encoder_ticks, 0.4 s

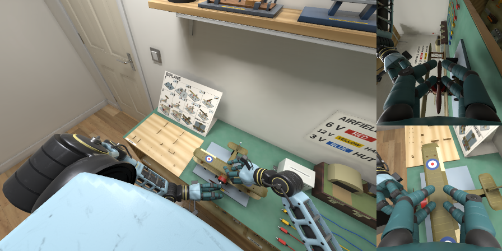R joints 13 32 -43 112 -125 62 -125, 391 -2 150, 13 66 -74, 98 -19 0, 14, tips 19 -15 131, 19 15 131, -19 16 131, -19 -15 131. L joints 15 39 -92 87 52 46 -24, 295 -5 81, 56 -83 0, -2 -1 -100, 7, tips 19 12 131, 19 -12 131, -19 -12 131, -19 12 131. Torso joints 856. Base. Head 33 52. Camera 114 41 730, 52 34 -79, 54 -84 0
2201,2409,1558,3324,629,2758,625,14,19,-15,131,19,15,131,-19,16,131,-19,-15,131,2214,2487,998,3037,2641,2577,1770,7,19,12,131,19,-12,131,-19,-12,131,-19,12,131,856,0,0,2048,2423,2639

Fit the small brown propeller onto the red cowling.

2199,2408,1557,3319,627,2754,622,14,19,-15,131,19,15,131,-19,16,132,-19,-16,132,2224,2485,995,3032,2638,2576,1789,7,19,12,131,19,-12,131,-19,-3,128,-19,1,127,856,0,0,2048,2423,2639
